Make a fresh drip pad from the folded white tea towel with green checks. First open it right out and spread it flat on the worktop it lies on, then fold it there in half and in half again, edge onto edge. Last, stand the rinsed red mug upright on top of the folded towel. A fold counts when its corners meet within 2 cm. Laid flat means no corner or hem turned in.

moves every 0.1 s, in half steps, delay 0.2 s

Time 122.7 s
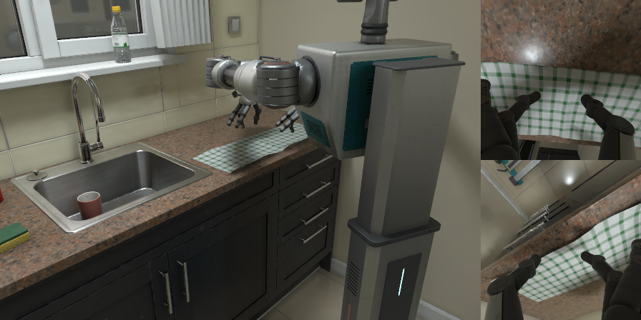C524 R556628620485598517408492462064t500458645i523603629m500540647r477603629e649565621 L505628644498600497569503572064t500542645i523398629m500460647r477398629e482560568

R452520495506464500500 L506520520
R453518497506466500500 L506520517
R463516498506472500500 L506516514
R474512498504478501500 L504510510
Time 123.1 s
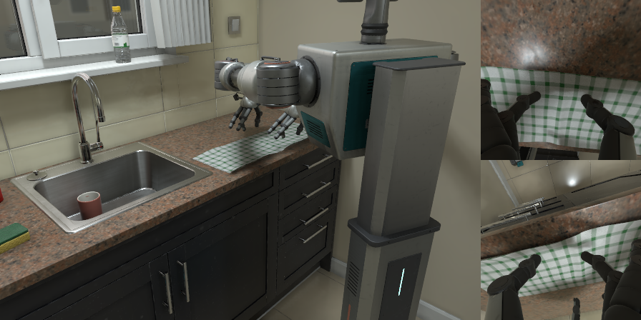C524 R546633620481597516422495437064t500458645i523603629m500540647r477603629e640567621 L507633648498600497569503572064t500542645i523398629m500460647r477398629e489563570

R487506499501488501500 L501506504
L501502501
R500500500
hold
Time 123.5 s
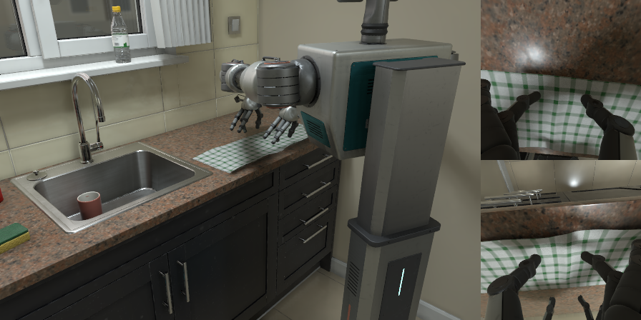C524 R541635619479597515432497427064t500458645i523603629m500540647r477603629e637568621 L507635650498600497569503572064t500542645i523398629m500460647r477398629e492564571

hold
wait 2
R501500499e501492501
hold
hold
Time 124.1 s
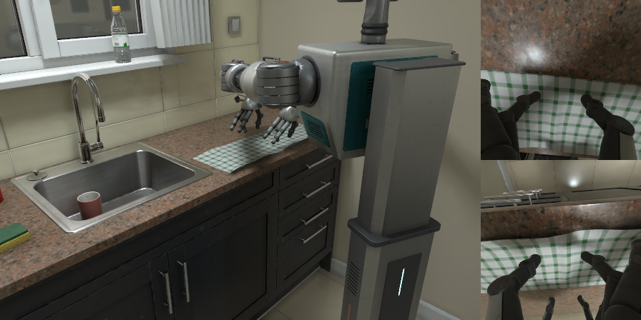C524 R541635619479597515431496427064t500458645i523603629m500540647r477603629e638567621 L507635650498600498569503572064t500542645i523398629m500460647r477398629e492564571

hold
R500502500 L500504500
R499508499 L499510499
R494526494 L497526497
R493540493 L496538496
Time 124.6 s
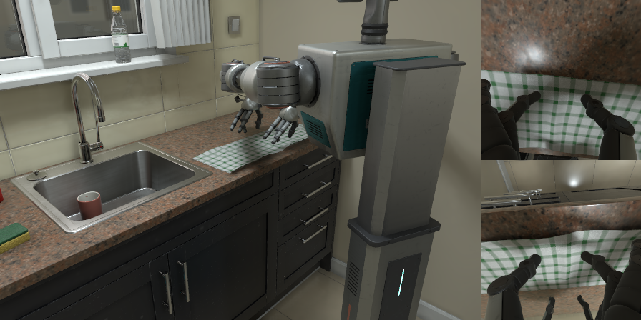C524 R541635619479597515431496427064t500458645i523603629m500540647r477603629e637567621 L507636650498600498569503572064t500542645i523398629m500460647r477398629e492565571

R493536496 L499536499
R496526499 L500528500
R501520499 L500520500
R501512499 L500512500
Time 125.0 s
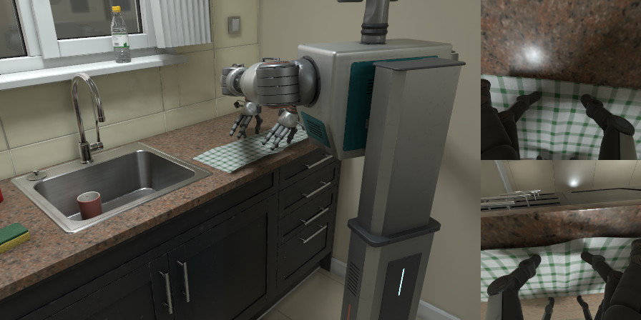C524 R540643618479597515431496427064t500458645i523603629m500540647r477603629e636572620 L507643650498600497569503572064t500542645i523398629m500460647r477398629e494569571

R500512500 L500512500
L500512500499502501500
Lt500501500
hold
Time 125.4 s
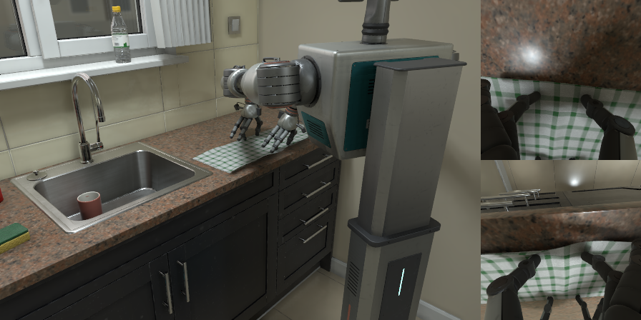C524 R539644618479596516431498427065t500458645i523603629m500540647r477603629e635572620 L507644649498600499569502572064t500541645i523398629m500460647r477398629e493569571

Rt500503500m500497500 Lt500498500m500503500
Rt500505500m500495500 Lt500495500m500505500
hold
R501510501t500505500m500495500 Lm500505500
Rm500495500 Lt500495500m500505500
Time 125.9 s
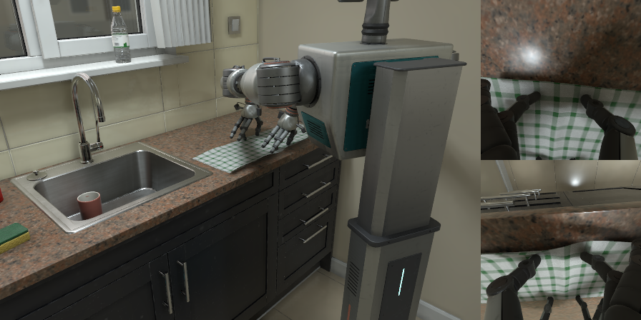C524 R540644618480596517431498427061t500459645i523603629m500537647r477603629e635572620 L507644650498600499570502572062t500540644i523398629m500461646r477398629e493569571

Rt500505500m500495500 Lm500505500
Rt500500501m500495500 Lm500505500
Rm500495500 Lt500495500m500505500
Rm500495500 Lm500505500
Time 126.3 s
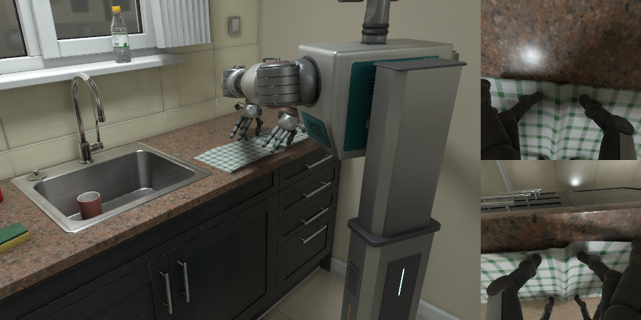C524 R540644618479596517431498427055t500459645i523603629m500532647r477603629e635572620 L507644650498600499570502572055t500538644i523398629m500465646r477398629e493569571

Rm500495500 Lt500495501
Rm500495500 Lm500505501
Rm500495500 Lm500505500
Rm500495500 Lt500495500m500505500
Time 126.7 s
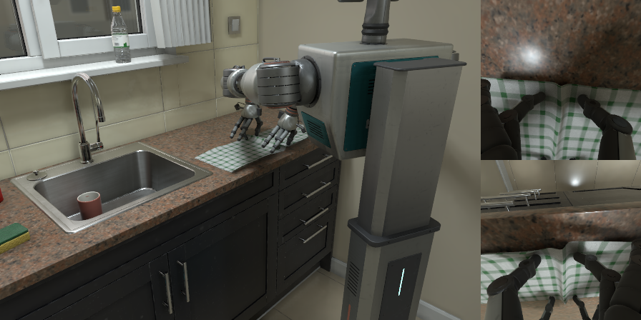C524 R540644618479596517431498427050t500459645i523603629m500526647r477603629e635572620 L507644650498600499570502572049t500536645i523398629m500469646r477398629e493569571

Rm500495500 Lm500505500
Rm500494500 Lt500495500m500505500
Rm500494500 Lt500495500m500505500
Rm500494500 Lm500505500
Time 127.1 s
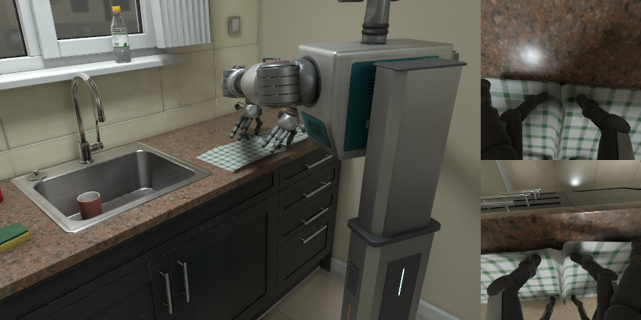C524 R540644618479596517431498427044t500458645i523603629m500520647r477603629e635572620 L507644650498600499570502572041t500533645i523398629m500474646r477398629e493569571

Rm500494500 Lt500495500m500504500
Rm500494500 Lm500504500
Rm500494500 Lt500495500m500504500
Rm500494500 Lm500504500
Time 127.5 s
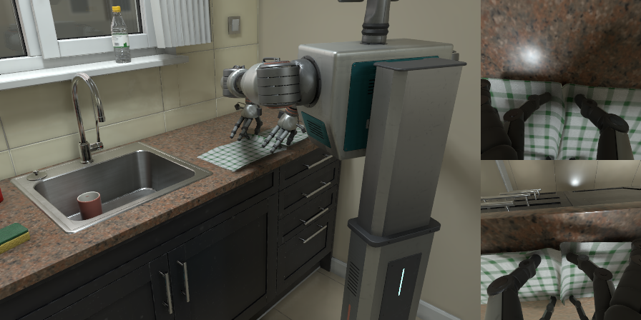C524 R540644618479596517432498427038t500458645i523603629m500515647r477603629e635572620 L507644650498600499570502572035t500531645i523398629m500478646r477398629e493569571

Rm500494500 Lt500496500m500504500
Rm500494500 Lt500496500m500504500
Rm500494500 Lt500496500m500504500
Rm500494500 Lt500496500m500504500
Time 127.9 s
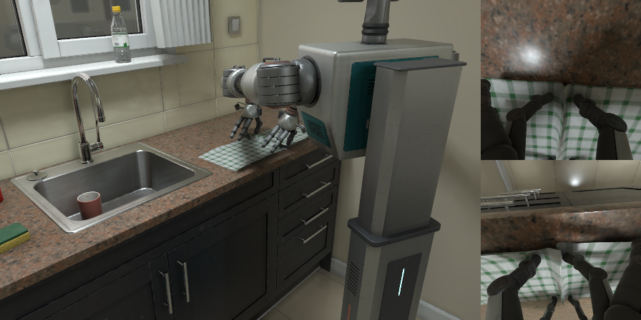C524 R540644618479596517431498427032t500458645i523603629m500508647r477603629e635572620 L507644650498600499570502572029t500528645i523398629m500482646r477398629e493569571

Rm500494500 Lt500496500m500504500
Rt500504499i500499501m500494497r500499501 Lt500496500m500504500
Rt500511499i500496504m500487493r500496503 Lt500496500m500504500
Rt500517497i500494505m500481488r500494505 Lt500496500m500504500
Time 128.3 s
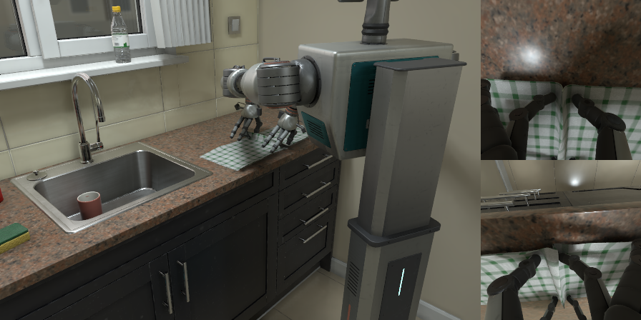C524 R540644618479596517431498427025t500458645i523602629m500502647r477603629e635572620 L507644649498600499570502572023t500526645i523398629m500486646r477398629e493569571

Rt500518498i500494505m500483490r500494505 Lt500496500m500504500
Rt500516498i500494505r500494505 Lm500504500
Rt500512498i500494505m500493498r500494505 Lt500496501m500504501
Rt500512498i500493505r500493505 Lm500504501
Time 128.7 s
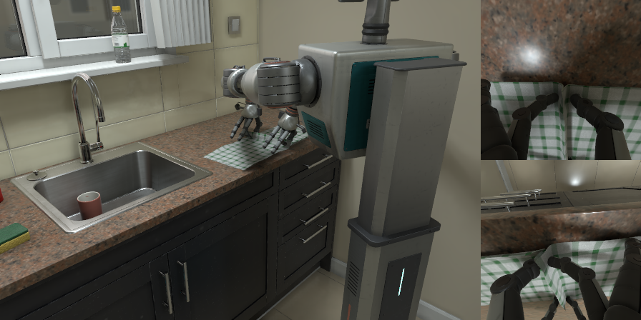C524 R540644618479596517431498427001t500468644i523596634m500487638r477596635e635572620 L507644650498600499570502572016t500523644i523398629m500490646r477398629e493569571

Rt500512498m500493497r500493505 Lt500496500m500504500
Rr500496503 Lt500495500m500505500
Rt500513497i500496503m500494496r500496502 Lt500495500m500505500
Ri500495503r500499501 Lm500505500
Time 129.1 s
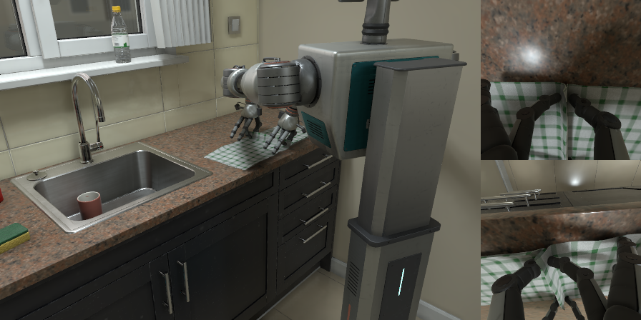C524 R540644618479596517431498427000t500468644i523589640m500486639r477589640e635572620 L507644649498600499570503572009t500521645i523398629m500494646r477398629e493569571

Ri500496502 Lt500495500m500504500
Ri500499500r500498501 Lt500496499i500500501m500505498
Ri500499501r500499500 Lt500490497i500502502m500514493r500503502
Ri500497502 Lt500485494i500506505m500522488r500506505
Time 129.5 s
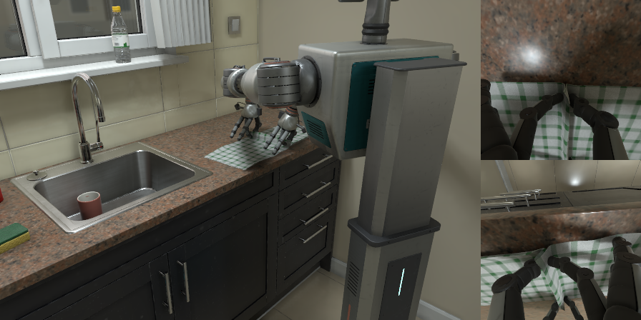C524 R540644618479596517431498427000t500468644i523585642m500486639r477587641e635572620 L507643649498600499570503572004t500518645i523397629m500497647r477398629e494569571

Ri500497501r500498501 Lt500484494i500506505m500522488r500506505
Ri500502499r500495502 Lt500485494i500506505r500506505
Ri500500499r500495503 Li500506505r500506505
Ri500499500r500496502 Li500507505r500507505
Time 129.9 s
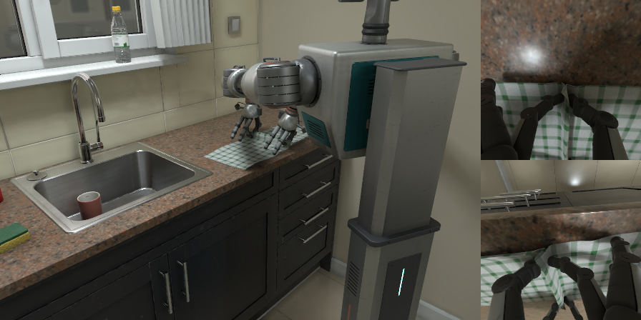C524 R540644618479596516431498427000t500468644i523585642m500486639r477583643e635572620 L507644649498600499570503572001t500518645i523404634m500499646r477405635e494569571

Ri500499500r500496502 Li500507504r500506504
Ri500497502r500498501 Li500507504
Ri500496502r500498501 Li500507504r500504502
Ri500497502 Li500507504r500504502
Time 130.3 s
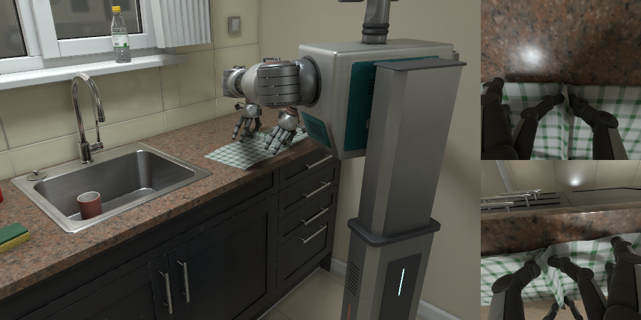C524 R540644618479596516431498427000t500468644i523583643m500486639r477580645e635572620 L507644649498600499570503572001t500518645i523412639m500499646r477411640e494569571

Ri500498501 Li500507504r500505503
Li500507503r500505503
Ri500499500
Lr500502501
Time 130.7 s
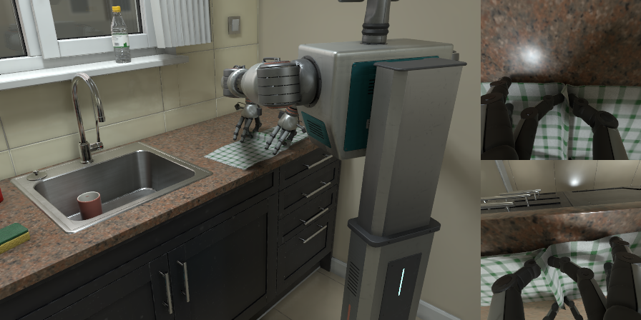C524 R540644618479596516431497427000t500468644i523582644m500486639r477579645e635572620 L507644649498600499570503572001t500518645i523421644m500499646r477417643e494569571

Ri500498501
Ri500497501
R499508501 L496510501r500501500
R500496503499500499500 L497498503500500500500
R502480507503500497500i500497501 L500482506503500497500r500501500
R504454510504500496500t500510498m500496498r500499500 L503456511506500494500r500502501
R509434511507500493500t500505500i500498501m500502502 L507432513507500493500r500503501
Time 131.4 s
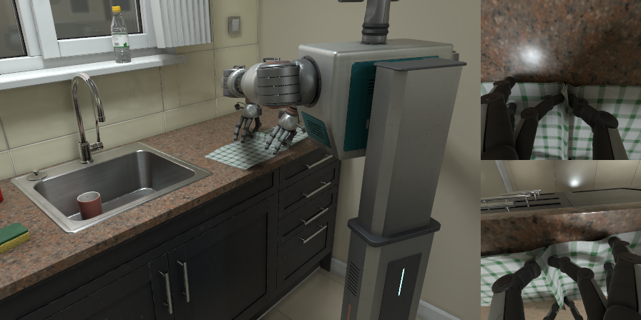C524 R540643618480597516431498427000t500469644i523579644m500487639r477579645e635571620 L507643650498600499570502571001t500517645i523423645m500499646r477420644e492568570

R512416514510500490500t500504500m500504503r500499500 L510414513508498491500
R512404517511500488500m500503502e492430506 L510402518510500490500
R512398520511500488500e493424504 L510400521511500488500
R512398520511500488500t500505499m500497499e493426502 L510400521511500488500e487478496
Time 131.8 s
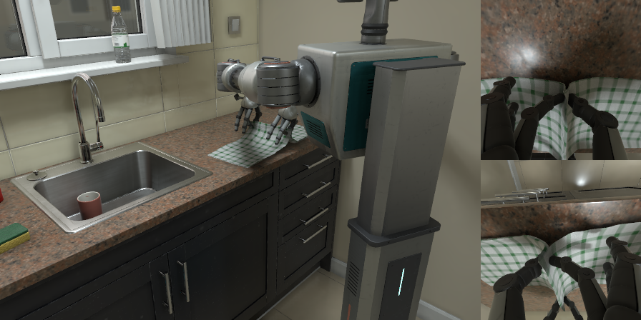C524 R542627621485596522432507427002t500470644i523577645m500490642r477577645e635559622 L509627653504600505569494572001t500518645i523423645m500499646r477423645e487559570

R513400518511500488500t500504499i500501500m500498499e491430497 L512400520511500488500e489462497
R514398520513500487500t500503499m500499499 L513400521513500487500e496444501
R522404524513502487500 L520402525513500487500
R527406529513502487500 L527406529513500487500
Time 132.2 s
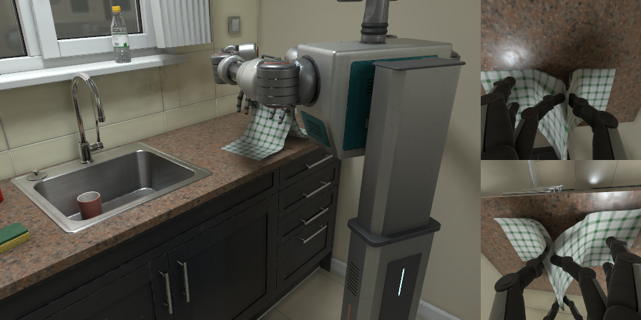C524 R545605626493595531433519428002t500472644i523578645m500491642r477577645e634543622 L512605658512598514569482570001t500518645i523423645m500499646r477423645e485550569

R533410535514500486500 L532410533514500486500
R536410538514500486500t500503499m500497499 L536412538514500486500
R536410538514500486500t500502500m500498500 L536412538514500486500
R533414535514502486500t500503499m500497499e510430479 L536414535514500486500m500520488
